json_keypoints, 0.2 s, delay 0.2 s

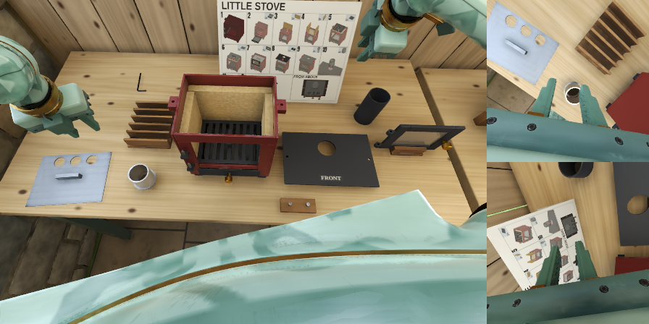R 492 -403 292, 40 -14 -91, -85 31 -42, 23. L 486 258 222, 22 4 -98, 17 -99 0, 36. Base. Head -14 64. Camera 107 -16 654, 43 -11 -90, -25 -97 0
{"right": {"points": [444.7, -386.3, 400.8, 510.7, -409.7, 301.0, 473.7, -396.2, 282.8]}, "left": {"points": [459.9, 254.0, 338.8, 490.7, 231.0, 221.8, 481.3, 286.0, 221.8]}, "base": [0.0, 0.0, 0.000], "head": [-0.252, 1.110]}

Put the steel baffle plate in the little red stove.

{"right": {"points": [444.9, -386.5, 400.6, 510.9, -409.9, 300.9, 473.9, -396.4, 282.6]}, "left": {"points": [465.0, 297.3, 293.4, 509.4, 298.7, 178.5, 473.3, 341.2, 178.6]}, "base": [0.0, -0.1, 0.000]}
